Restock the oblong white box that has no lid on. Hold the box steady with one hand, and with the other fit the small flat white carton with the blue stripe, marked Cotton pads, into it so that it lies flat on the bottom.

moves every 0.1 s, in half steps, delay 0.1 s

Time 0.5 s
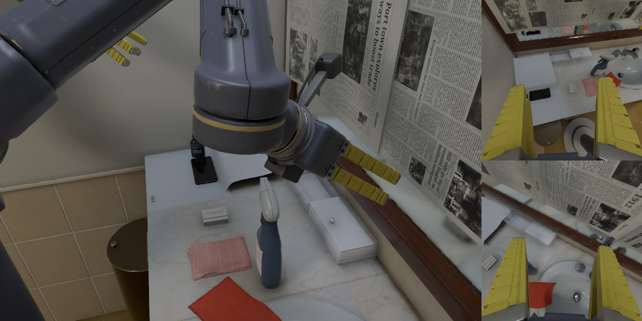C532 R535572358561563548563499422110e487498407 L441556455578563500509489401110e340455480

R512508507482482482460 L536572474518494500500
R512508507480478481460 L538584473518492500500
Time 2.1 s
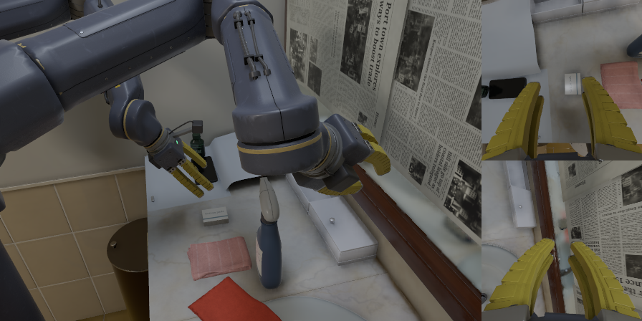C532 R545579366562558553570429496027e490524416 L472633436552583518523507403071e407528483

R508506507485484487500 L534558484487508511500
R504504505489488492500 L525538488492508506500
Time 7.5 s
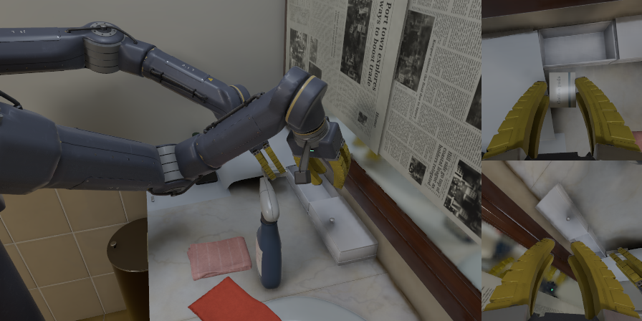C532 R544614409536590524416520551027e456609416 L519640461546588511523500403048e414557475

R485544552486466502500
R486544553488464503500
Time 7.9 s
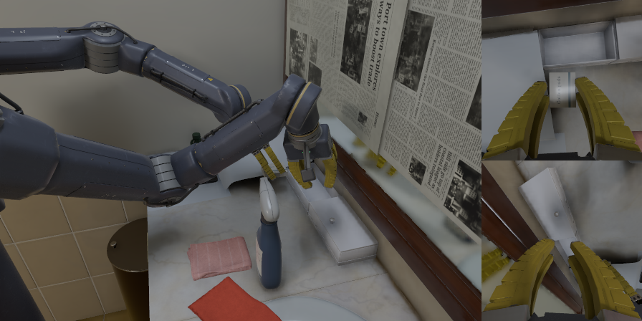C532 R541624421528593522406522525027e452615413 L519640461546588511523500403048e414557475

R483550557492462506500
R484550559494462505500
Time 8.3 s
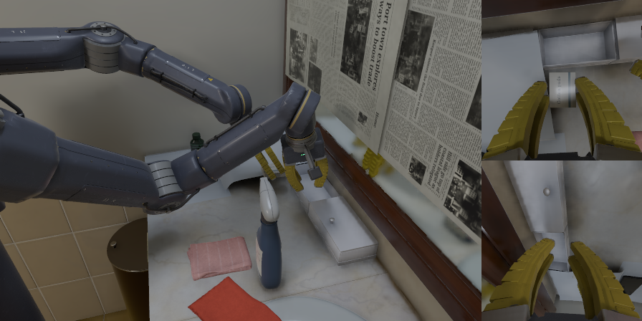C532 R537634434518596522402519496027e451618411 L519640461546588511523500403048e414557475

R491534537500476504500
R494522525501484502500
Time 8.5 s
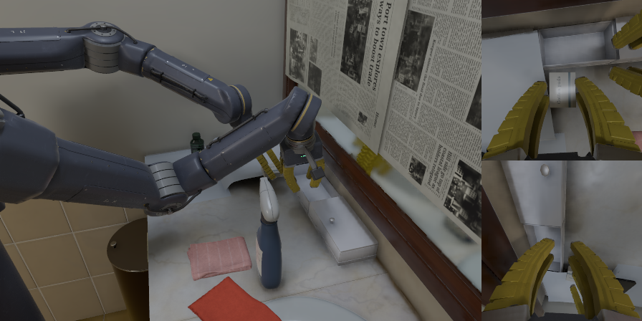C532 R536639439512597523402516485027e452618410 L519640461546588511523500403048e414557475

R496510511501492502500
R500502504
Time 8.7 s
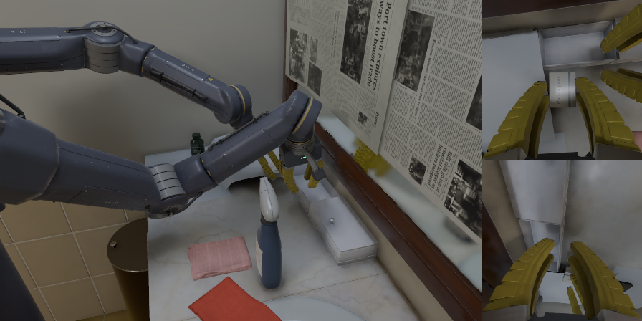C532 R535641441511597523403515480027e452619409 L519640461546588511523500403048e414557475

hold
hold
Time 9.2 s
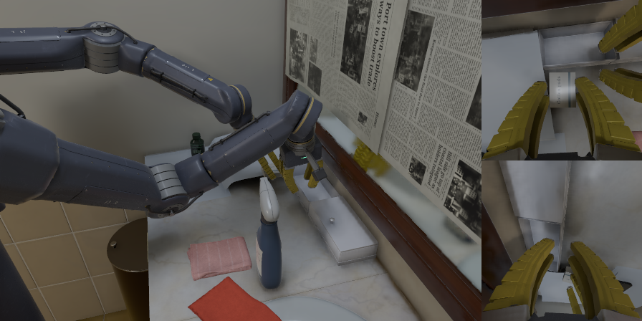C532 R535642441510597524403515480027e453619409 L519640461546588511523500403048e414557475

R516544501500498500500
R512548501e515526462
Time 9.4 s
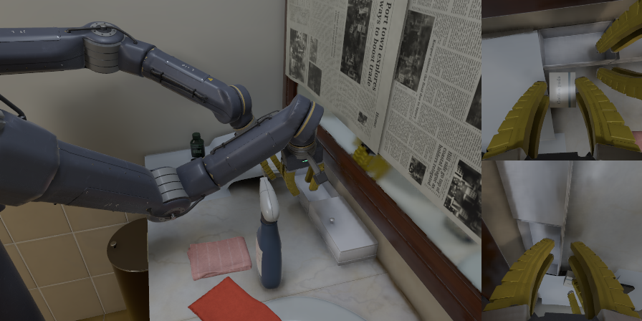C532 R537645442510597523403515480027e454620406 L519640461546588511523500403048e414557475

R507544501502500499489
R504534498
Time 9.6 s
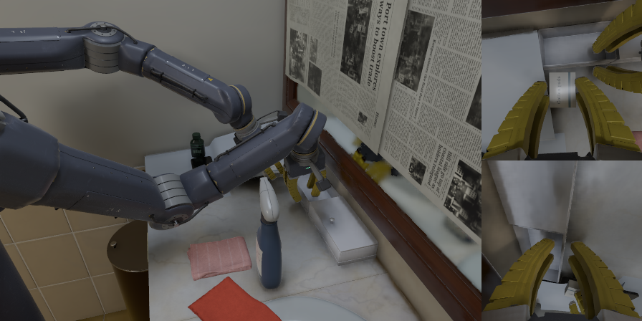C532 R538650442510597523403515479027e456623402 L519641461546588511523500403048e414557475

R502524499
R500512500
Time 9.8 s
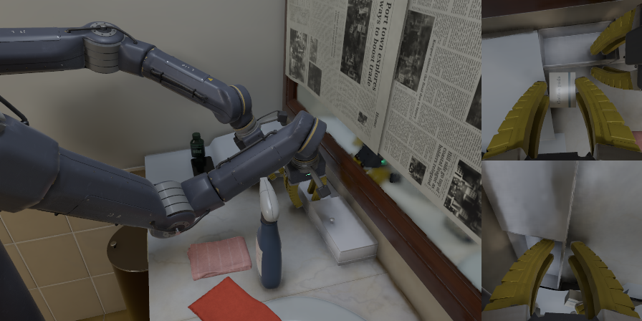C532 R539654442510597524403515480027e456625399 L519640461546588511523500403048e414557475

hold
hold
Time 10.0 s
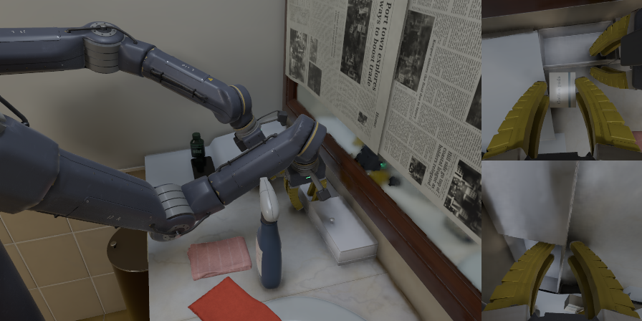C532 R539656442510597524403515480021e456626398 L519640461546588511523500403048e414557475

R498500501500500500482
hold
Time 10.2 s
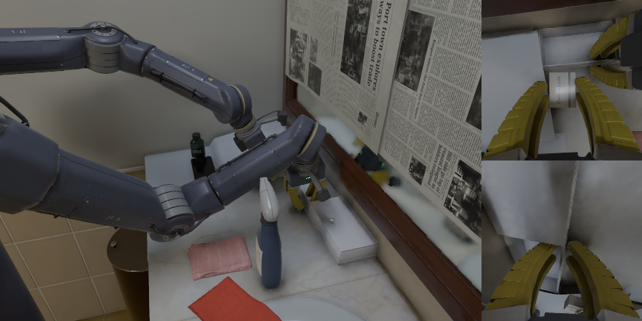C532 R539656442510597524403515480017e456626398 L519640461546588511523500403048e414557475

R500500500
hold
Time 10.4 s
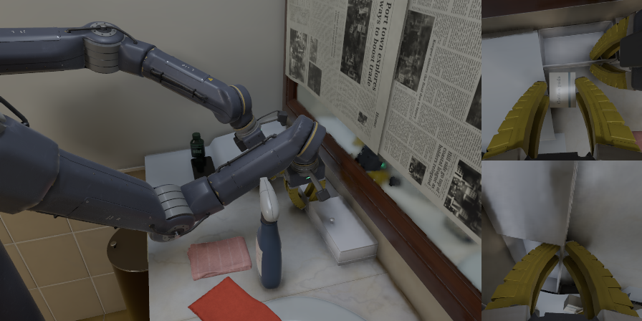C532 R538656442510597524403515480003e456626398 L519640461546588511523500403048e414557475

hold
hold
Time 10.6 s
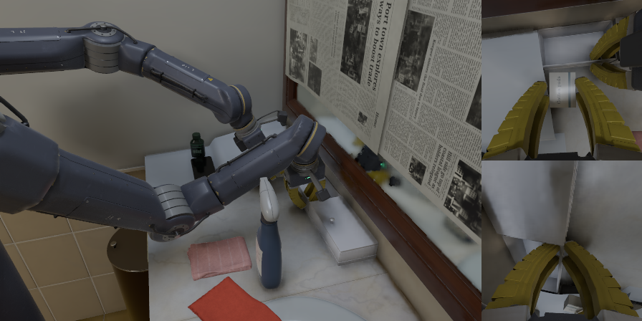C532 R538656442510597524403515480002e456626398 L519640461546588511523500403048e414557475

Re508504489
Re518512469
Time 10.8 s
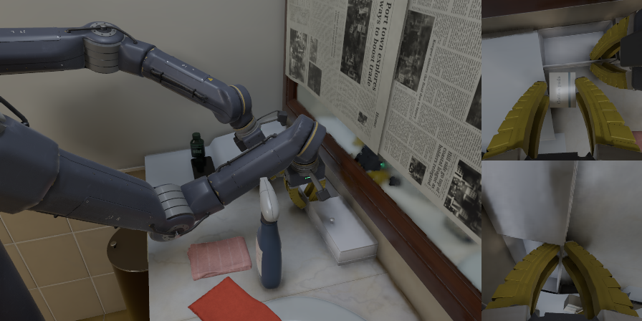C532 R538656442510597524403515480002e456626398 L519640461546588511523500403048e414557475

R502500499e529518453
R502500499e532516447
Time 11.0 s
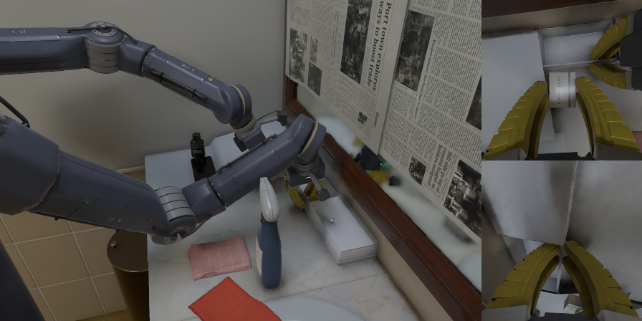C532 R538656442510597524403515480002e458627396 L519640461546588511523500403048e414557475

Re536514445
Re539510443
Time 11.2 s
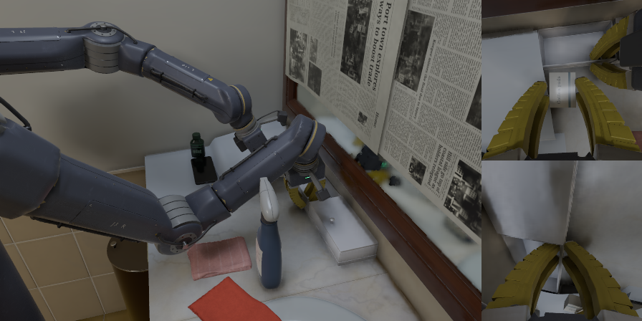C532 R538656442510597524403515480002e461629390 L519640461546588511523500403048e414557475

Re543506442
Re544502439
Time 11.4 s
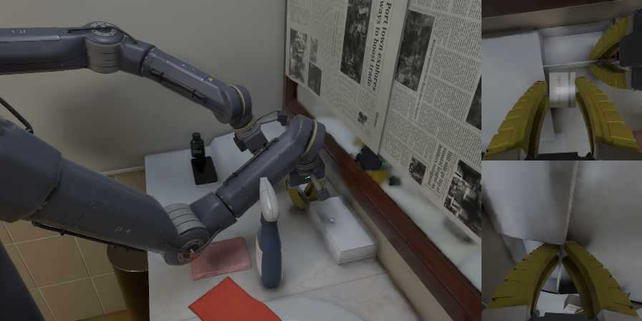C532 R538656442510597524403515480002e465630385 L519640461546588511523500403048e414557475

Re547498440
Re549492441
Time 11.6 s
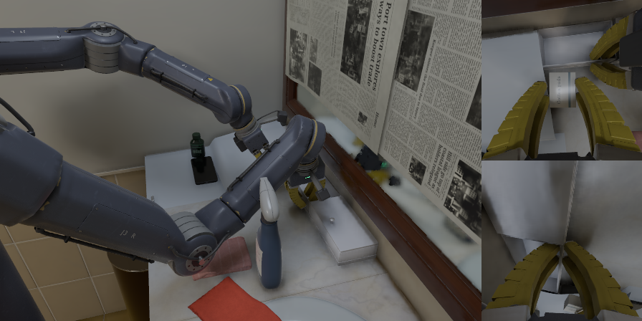C532 R538656442510597524403515480002e469630378 L519640461546588511523500403048e414557475

R502500499e551486440
Re554482441
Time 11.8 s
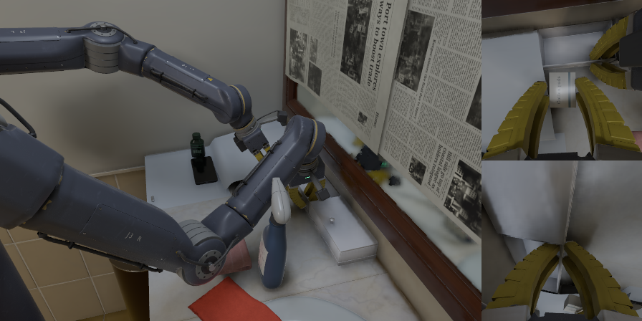C532 R538656442510597524403515480002e474629372 L519640461546588511523500403048e414557475

Re553476444
Re555470447
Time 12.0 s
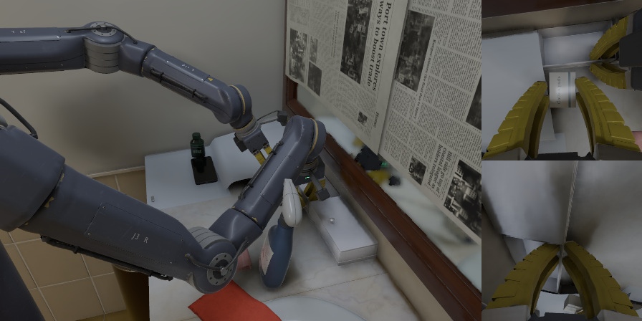C532 R538656442510597524403515480002e480628366 L519640461546588511523500403048e414557475

Re554466450
R496500497500498500500e547466455 L502500499
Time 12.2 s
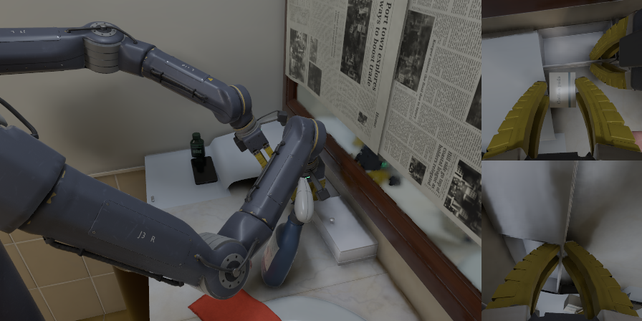C532 R538656442510597524403515480002e485625360 L519640461546588511523500403048e414557475

R482500495499498503500e532478465 L504500498
R464500490499498507500e510494475 L506502495
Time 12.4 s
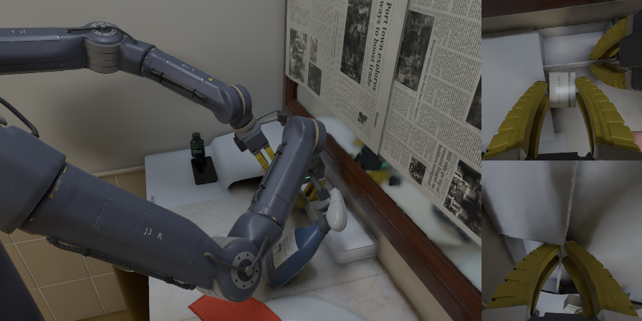C532 R538656442510597523403515479002e490621356 L519640461546588511523500403048e414557475

R447500487498498510500 L508502494
R437500484499498512500 L512502492
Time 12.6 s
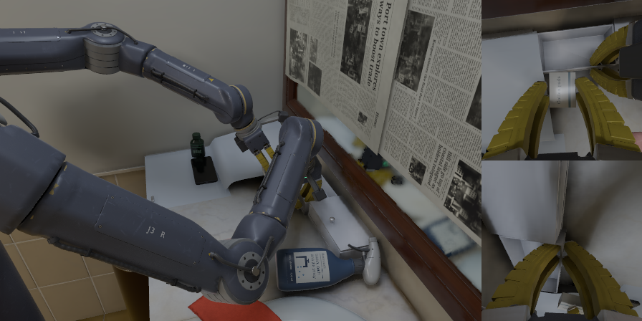C532 R535656441508597523403513479002e492620353 L519641461546588511523500403048e414557474

R431500484497496512500 L512502492500498500500
R435500485497496512500 L509502491
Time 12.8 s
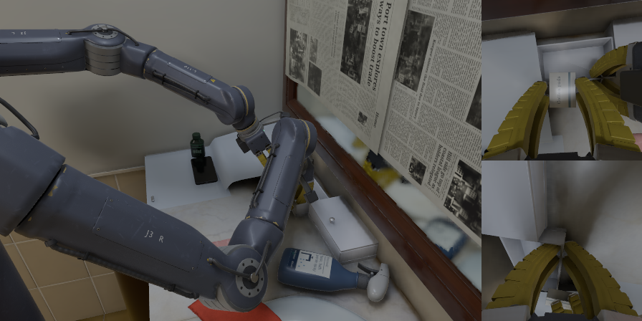C532 R528656439504597523403509478002e491622350 L521641460546588511523500403048e415558473

R450498488498498510500 L508502494
R468498493499500507500
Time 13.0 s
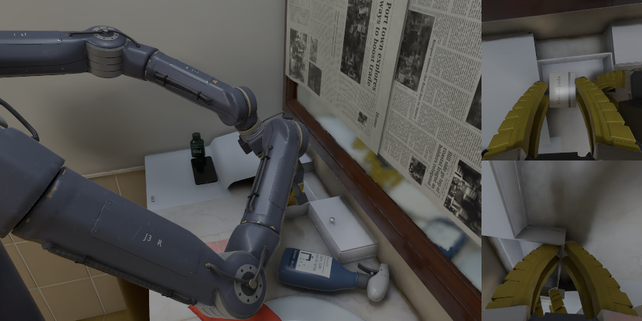C532 R521656437500598521403505477002e490623348 L522641459546588511524500403048e416558471

R485500496 L502500499
R497500499
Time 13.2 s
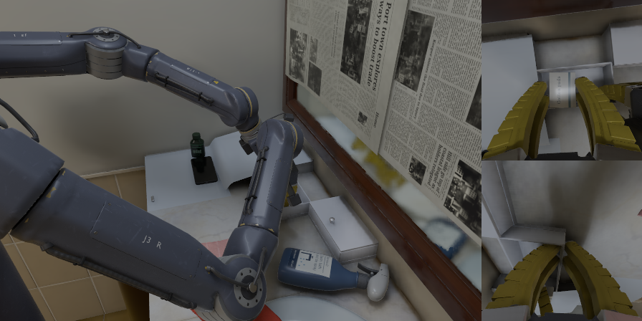C532 R517656436498598521403503477002e490623346 L522641459546588511524500403048e416559470

hold
hold
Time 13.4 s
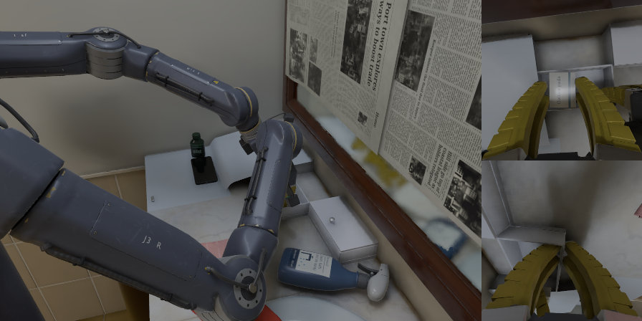C532 R516656436497598521403502477002e490623346 L522641459546588511524500403048e416559470

R500498500500500500500
L500502500
L502510499
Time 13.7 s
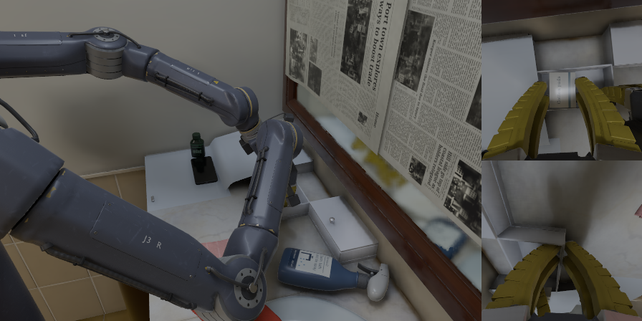C532 R516656436497598521403502477002e490623346 L522641459546588511524500403048e416559470

L501520497
L501532497500502500500
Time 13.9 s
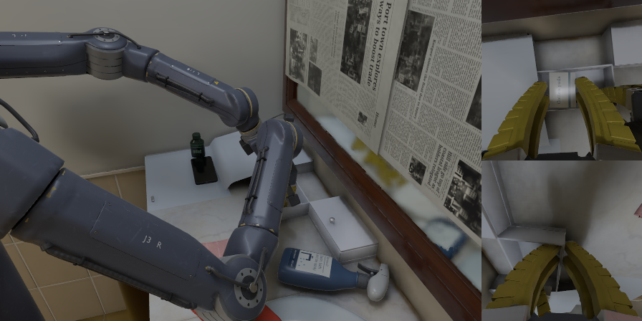C532 R516655436497598521403502477002e491623346 L522642459546588511524500403048e417559470

L501542497
L501544497
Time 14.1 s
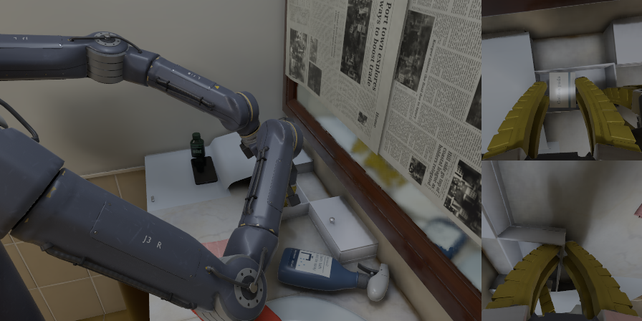C532 R516655436497598521403502477002e491623346 L523645458546588511523500403048e417562469

L501540497
L500532500
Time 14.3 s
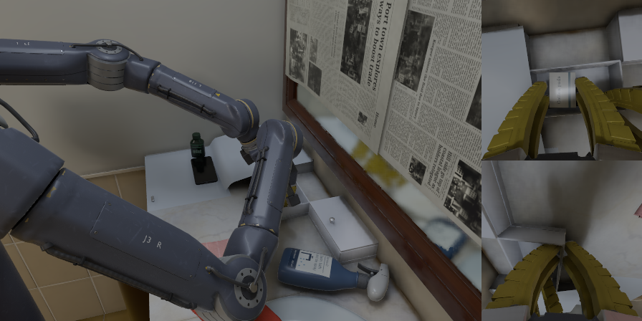C532 R516655436497598521403502477002e491623346 L523650458546588511523500403048e417566467

L499524503500500500507
L500514500
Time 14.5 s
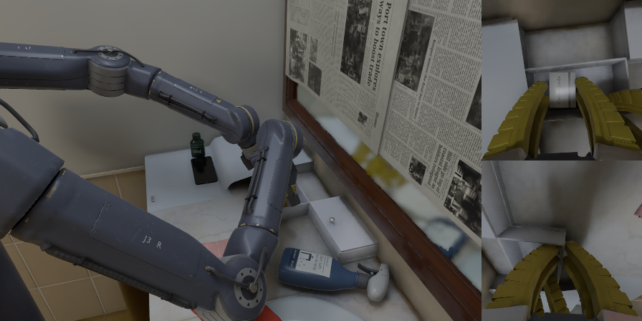C532 R516655436497598521403502477002e491623346 L523654458546588511523500403048e417569465

hold
L500500500
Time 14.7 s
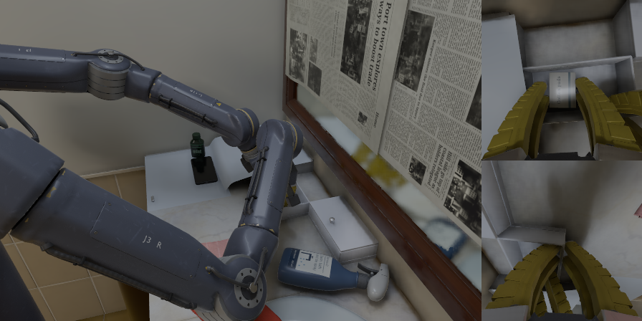C532 R516655436497598521403502476002e491623346 L523656458546588510523500403054e417570465

hold
hold
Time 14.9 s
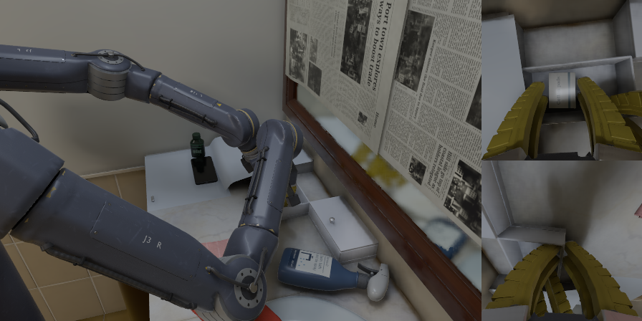C532 R516655436497598521403502477002e491623346 L523656458546588511523500403056e417570465

hold
L497488499e503482505
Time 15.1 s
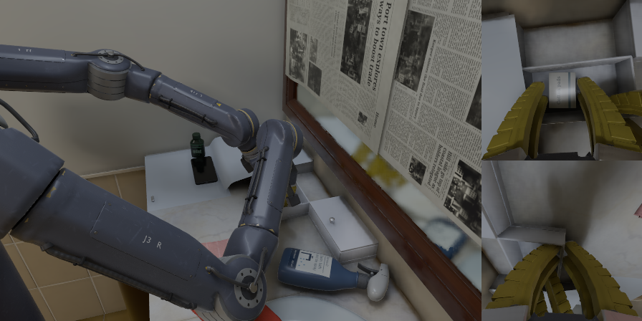C532 R516655436497598521403502477002e491623346 L523656458546588511523500403056e417570465

L497474499
L496452500
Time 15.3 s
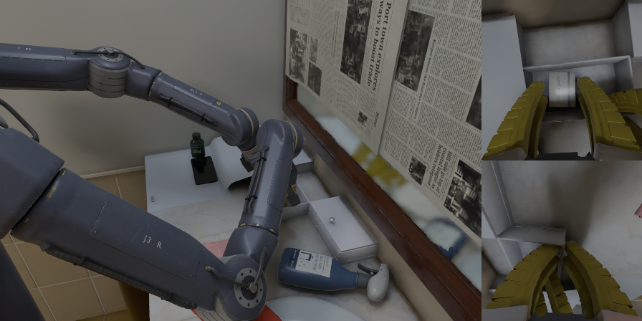C532 R516655436497598521403502477002e491623346 L522654458546588511523500403056e417569465

R503500501 L488438499
R512500503 L479422499
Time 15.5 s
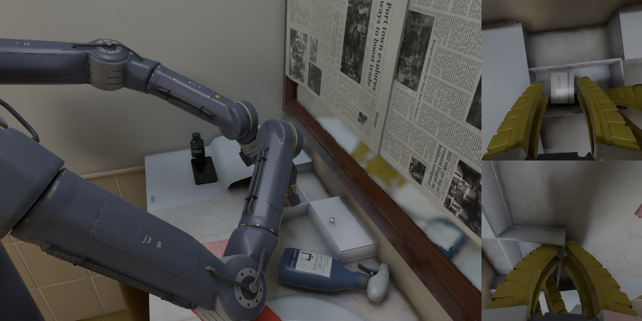C532 R516656436497598521403502476002e491623346 L522648458546588511523500403056e417565468

R528500507499500498500 L471420499
R545500512501500497500e502494523 L461428501e478426546
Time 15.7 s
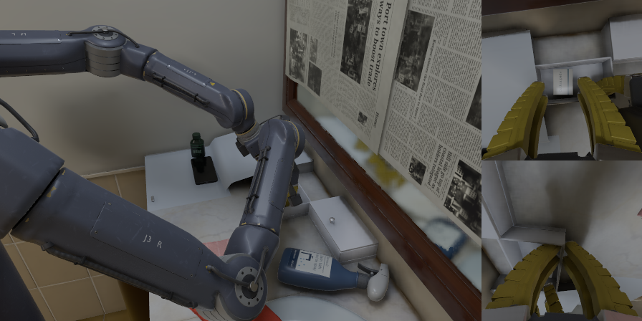C532 R518656437497598521403502476002e491622347 L519640458546588511523500403056e415558472

R558500514502502495500e503492530 L454444502
R565502515e508488530 L461462501
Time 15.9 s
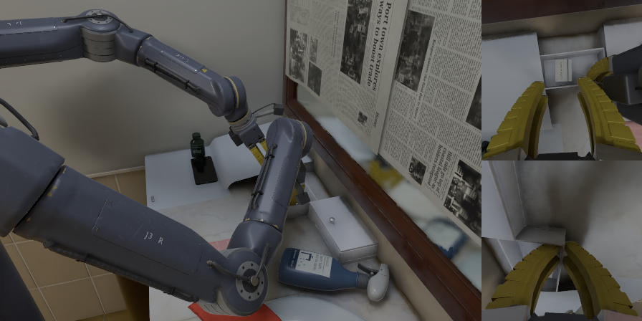C532 R524656438497598521403502476002e491622349 L515632458546588511523500403056e413550478

R562502515502502495500 L474478501
R550502512 L489490501
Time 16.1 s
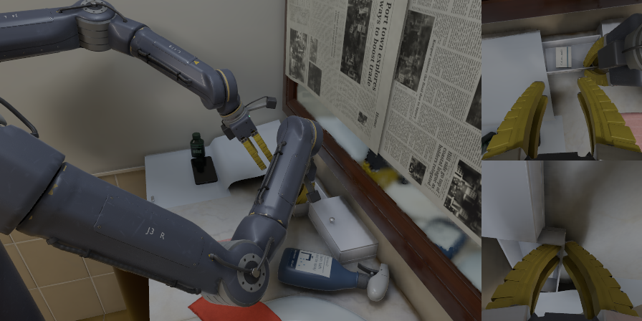C532 R531656440499598521403504477002e492620352 L511629458546588511523500403056e410544482

R535502508500500496518
R520502504500500496500 L500500500
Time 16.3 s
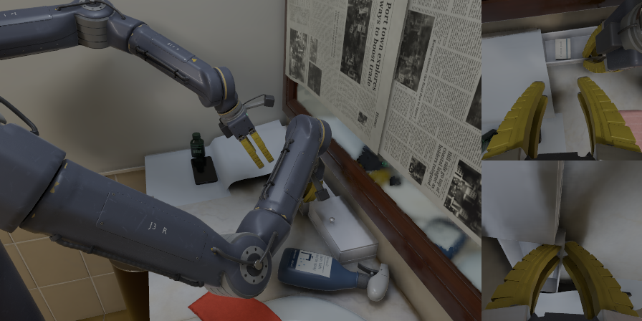C532 R535656441500598522403505477002e493618355 L510628458546588511523500403056e409543483

hold
hold
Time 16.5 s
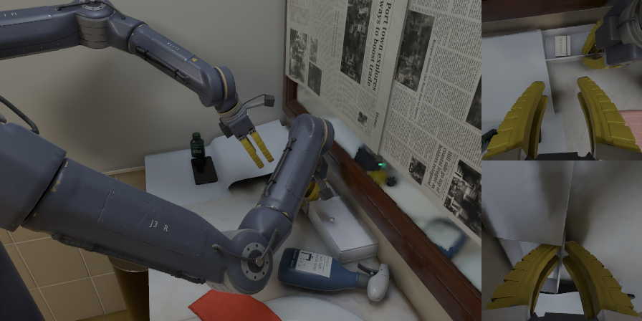C532 R537656441501598521403506477012e494617356 L510628458546588511523500403056e409543483

hold
hold
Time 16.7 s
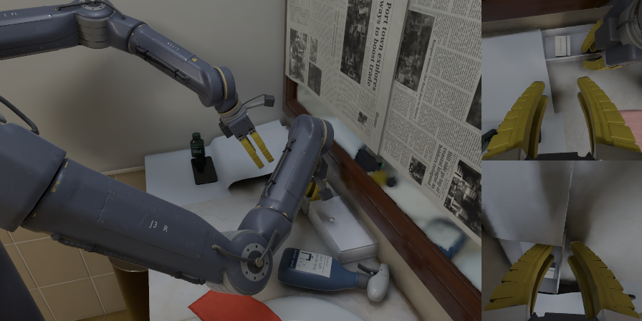C532 R537656441501598522403507477025e494618356 L510628458546588511523500403056e409543483

hold
hold
R500486500
